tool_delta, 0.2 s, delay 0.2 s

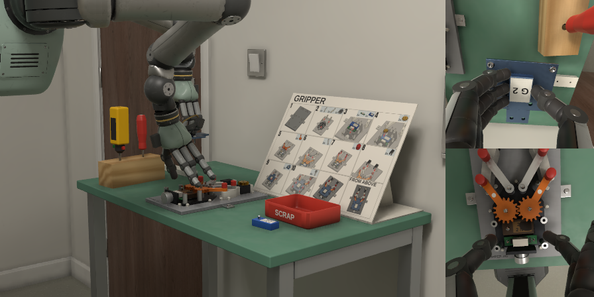R -103 339 1602, 21 96 17, 60 0 -80, 66, tips 0 -43 145, 23 100 132, 0 41 147, -23 100 132. L -120 261 1902, -1 100 0, -61 0 80, 29, tips 0 25 145, 23 -21 147, 0 -22 146, -23 -22 146. Base. Camera 414, 0 17 99, 100 0 0

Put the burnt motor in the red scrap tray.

R502499500500500500501t500499500i500504497m500500500r500504497 L500500499500500500485t500483494i500509497m500508498r500510497 B500500500
